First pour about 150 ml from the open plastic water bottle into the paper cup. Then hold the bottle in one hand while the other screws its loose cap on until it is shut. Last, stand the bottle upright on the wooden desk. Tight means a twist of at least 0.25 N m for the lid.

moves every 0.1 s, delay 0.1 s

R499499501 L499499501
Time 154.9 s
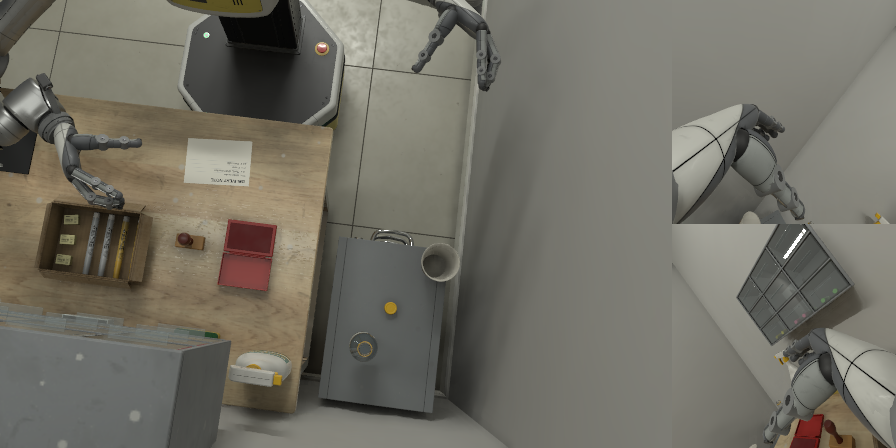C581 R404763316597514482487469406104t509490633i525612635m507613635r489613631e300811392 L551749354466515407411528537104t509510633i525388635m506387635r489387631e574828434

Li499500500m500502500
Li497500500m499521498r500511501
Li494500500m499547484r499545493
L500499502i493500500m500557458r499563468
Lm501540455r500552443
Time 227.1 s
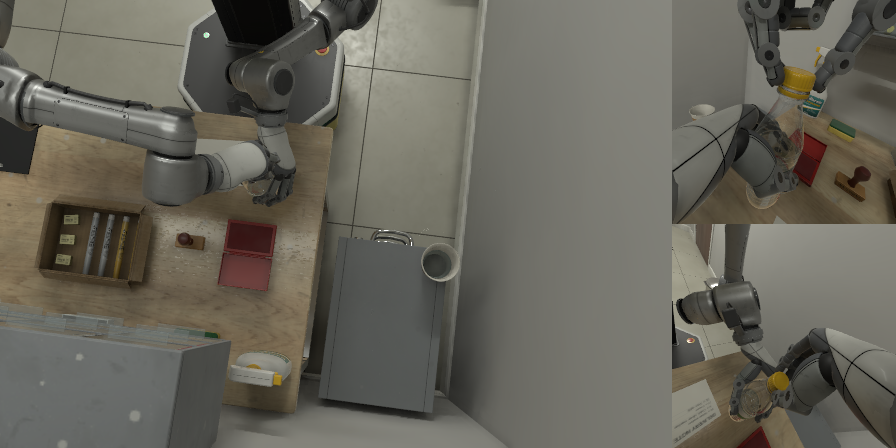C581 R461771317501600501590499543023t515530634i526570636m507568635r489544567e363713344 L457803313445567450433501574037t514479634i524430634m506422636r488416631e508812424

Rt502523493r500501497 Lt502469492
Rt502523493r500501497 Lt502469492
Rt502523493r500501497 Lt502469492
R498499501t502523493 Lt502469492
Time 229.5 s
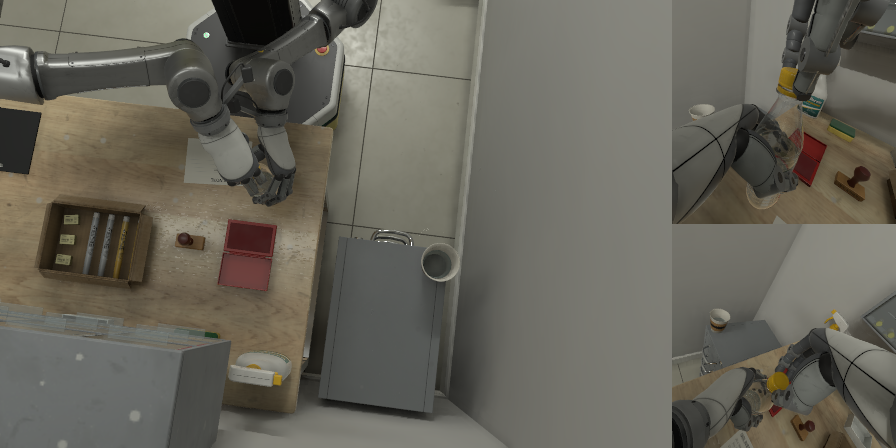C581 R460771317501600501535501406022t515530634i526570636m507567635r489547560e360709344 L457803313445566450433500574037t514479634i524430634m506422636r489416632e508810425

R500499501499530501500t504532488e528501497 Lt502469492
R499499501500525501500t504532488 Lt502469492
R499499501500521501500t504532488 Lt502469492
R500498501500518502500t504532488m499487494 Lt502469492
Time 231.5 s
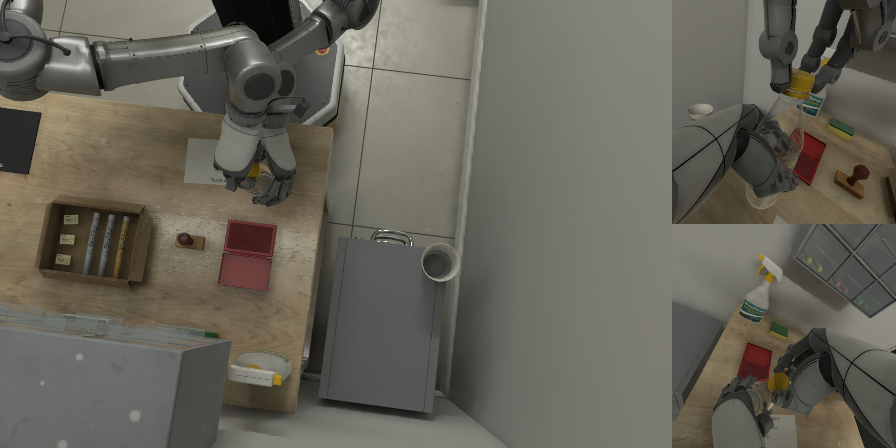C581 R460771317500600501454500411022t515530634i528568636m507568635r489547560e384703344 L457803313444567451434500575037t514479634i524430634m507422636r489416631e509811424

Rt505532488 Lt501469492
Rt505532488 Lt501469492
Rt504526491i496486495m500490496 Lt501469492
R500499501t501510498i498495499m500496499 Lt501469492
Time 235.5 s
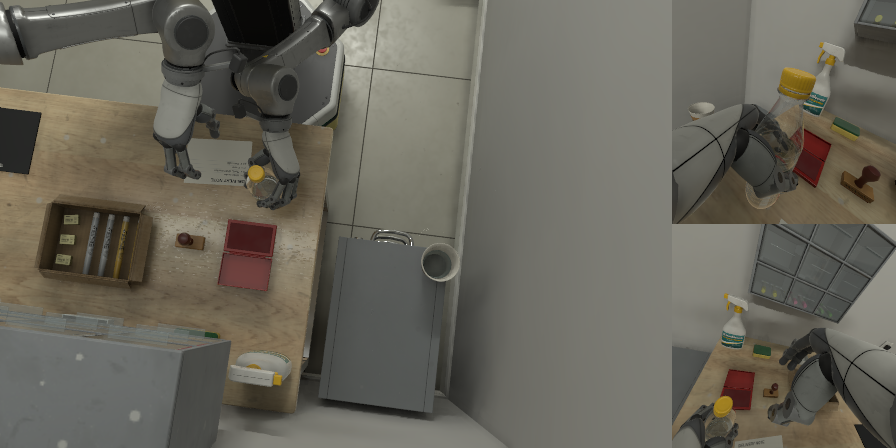C581 R443750319514597479451489413064t512511634i526591636m507591635r489543571e362688347 L458807312445566450433501574037t514479634i524430634m506422635r488416631e509811426

Lt501469492
Lt501469492
L500499501t500480496i499507498m500508498r500503500
Lt500495500i500502500m500502500r500501500
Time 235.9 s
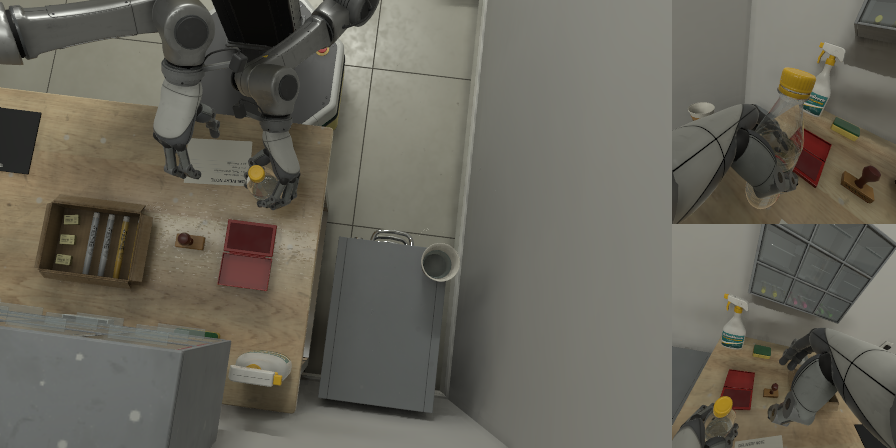C581 R443750319514597479451489413064t512511634i526591636m507591635r489543571e362687347 L459807312445566450433501574037t514479634i524430634m506422635r488416631e509811426

Lt500501500i500499500m500499500r500499500
hold
Li500499500m500499500r500499500
Lt500499500i500499500m500499500r500499500
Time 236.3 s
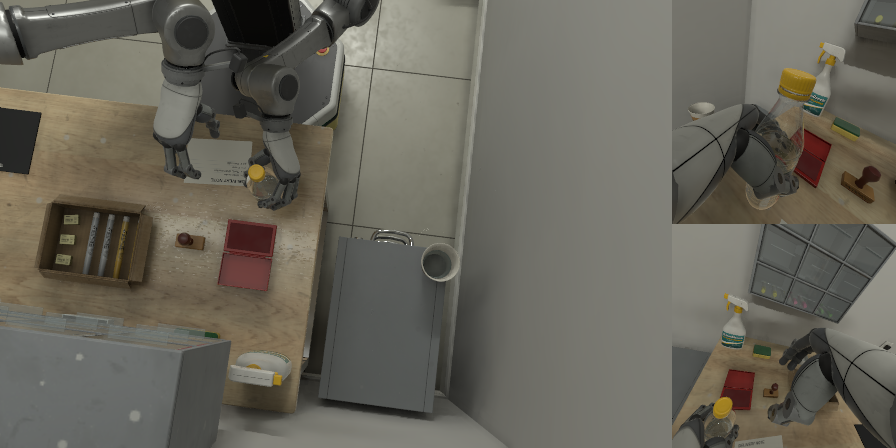C581 R443750319514597479451489413064t512511634i526591636m507591635r489543571e362687347 L459807312445566450433501574042t513483634i525429634m507420636r488415631e509811426

Lt500501500i500497500m500496500r500496500
Lt499505500i500488501m500493500r500493500
Lt499509500i500480501m500491500r500491500
Lt498511500i500481500m500490500r500490500
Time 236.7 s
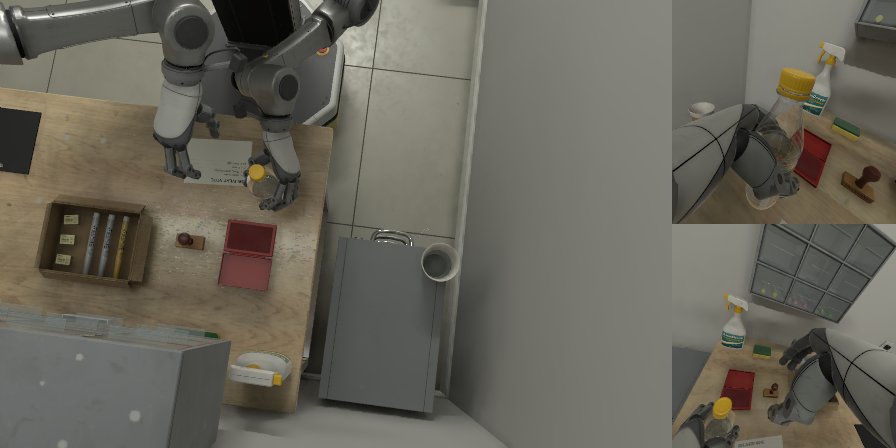C581 R443750319514597479451489413064t512511634i526591636m507591635r489543571e362687347 L459807312445566450433501574052t513486634i525420635m507415636r488409631e509811426

Lt498510500i500487500m500490500r500490500
Lt499509500i500491500m500490500r500489500
Lm500493499
Lt500502500i500497500r500497500
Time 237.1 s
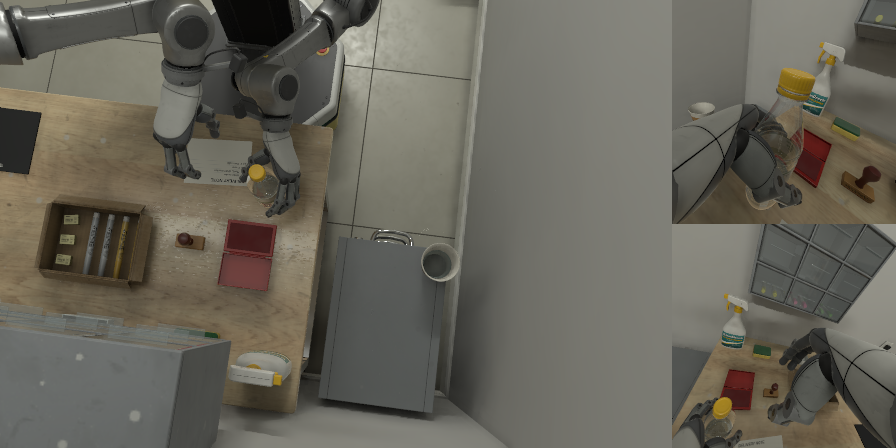C581 R443750319514597479451489413064t512511634i526591636m507591635r489543571e362687347 L459807312445566450433501574081t511499634i525401636m507402636r488395632e509811426

L500499502t500501500i500498500m500497500
L503497505t499504500i500495500m500495500r500496500
L507495508t499505500i500493500m500493500r500495500
L511493511i500495500m500495500r500497500
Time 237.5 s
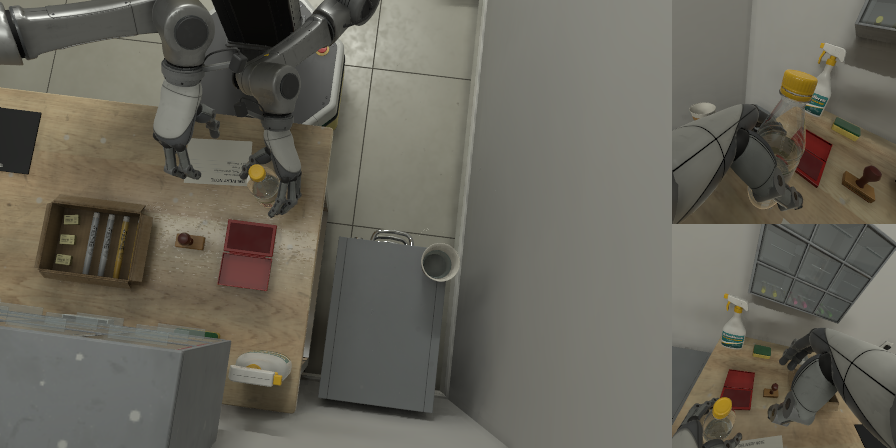C581 R443750319514597479451489413064t512511634i526591636m507591635r489543571e362687347 L460806313445566450433501574090t510503634i525396636m507396635r488391632e510811427

L515492514
L519491515r501502500
L523490515e521494511
L527488513r500502500e525493509
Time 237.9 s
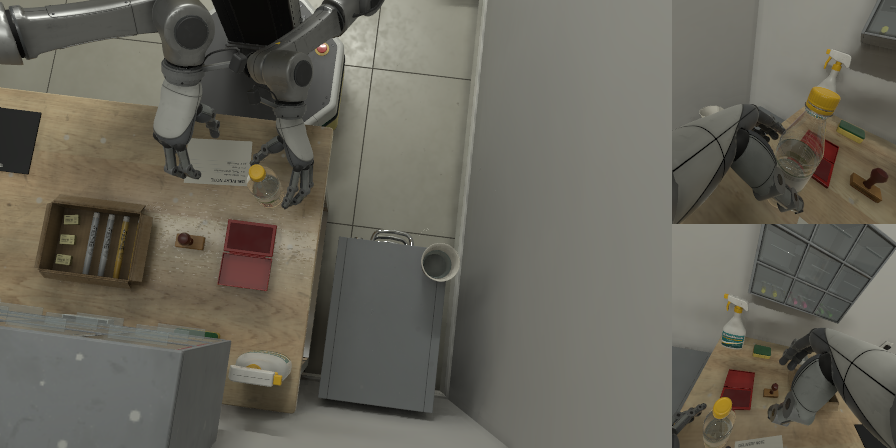C581 R443750319514597479451489413064t512511634i526591636m507591635r489543571e362687347 L467803319445566450433501574096t510505634i525393636m507393635r489391632e515810432

L529488510e525492507
L527489507501500500500e523492505
L524491505e520492503
L519492504e517494502
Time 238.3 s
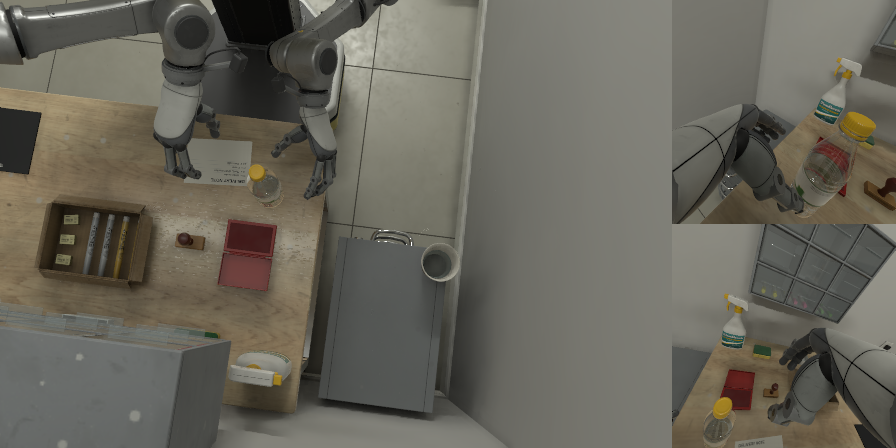C581 R443750319514597479451489413064t512511634i526591636m507591635r489543571e362687347 L479798322444567450433500574096t510505634i525393636m507393635r488392632e525807435

L514494503e512495501
L507496502e506497500
L502498501e501499499
Le500501498
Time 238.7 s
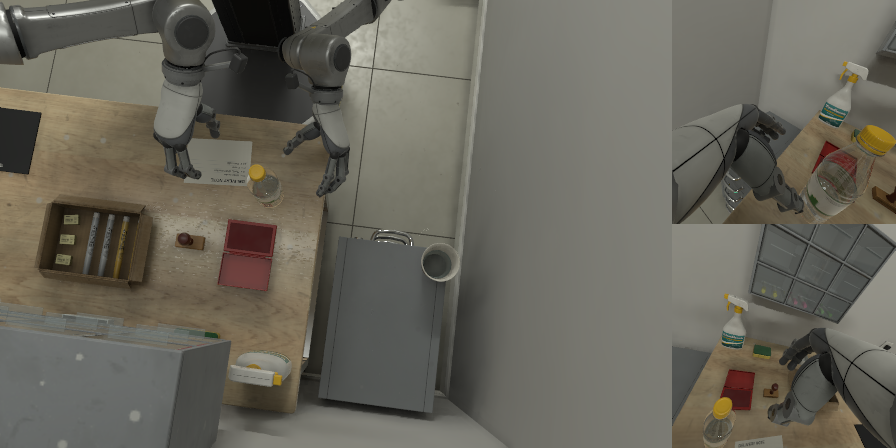C581 R443750319514597479451488413064t512511634i526591636m507591635r489543571e362687347 L484797323444567450433500574096t510505634i525393636m507393635r488392632e531804437

hold
hold
hold
hold
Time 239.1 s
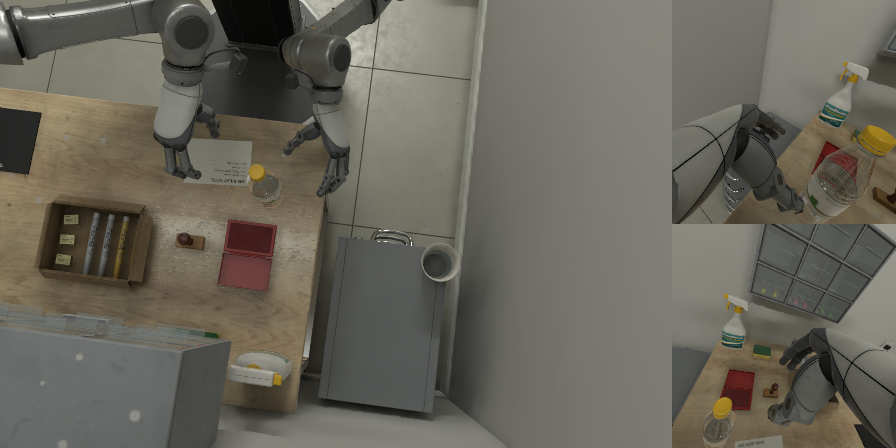C581 R443750319514597479451489413064t512511634i526591636m507591635r489543571e362688347 L484797323445567450433500574096t510505634i525393636m507393635r488392632e531805437

hold
hold
hold
hold
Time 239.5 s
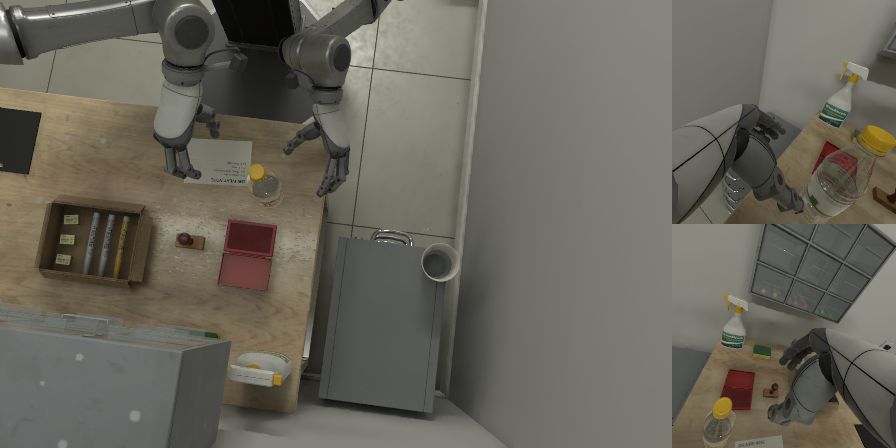C581 R443750319514597479451489413064t512511634i526591636m507591635r489543571e362687347 L484797323445567450433500574096t510505634i525393636m507393635r488392632e531805437

hold
hold
hold
hold
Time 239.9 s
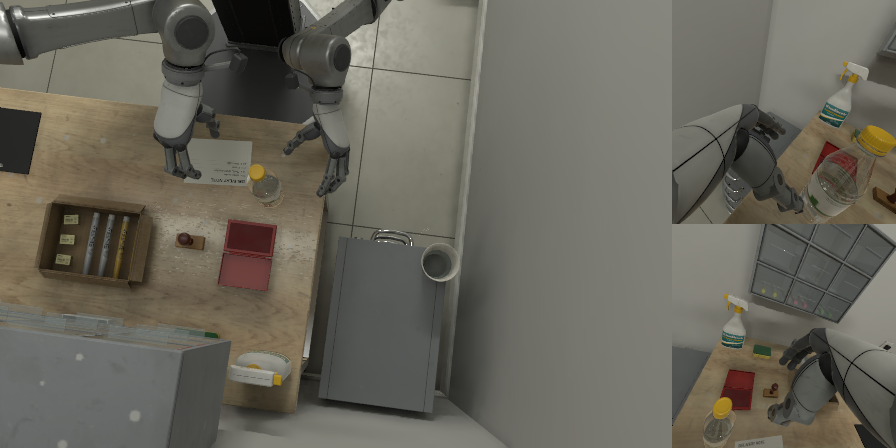C581 R443750319514597479451489413064t512511634i526591636m507591635r489543571e362687347 L484797323445567450433500574096t510505634i525393636m507393635r488392632e531805437

hold
hold
hold
hold
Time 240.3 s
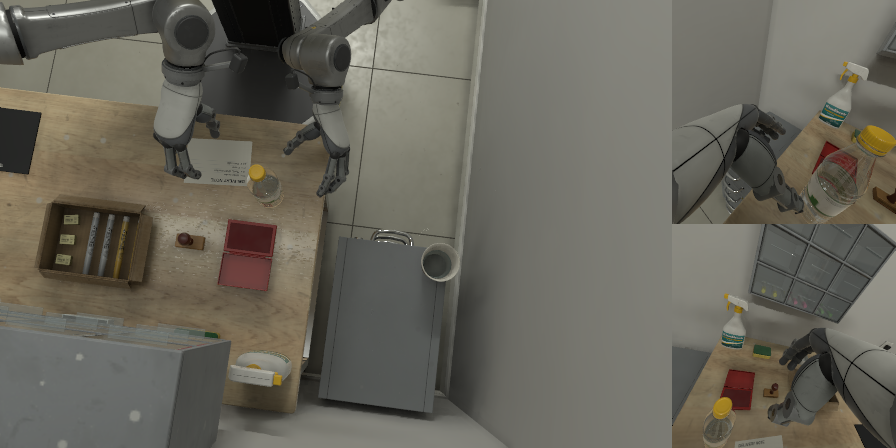C581 R443750319514597479451489413064t512511634i526591636m507591635r489543571e362688347 L484797323445567450433500574096t510505634i525393636m507393635r488392632e531805437

done
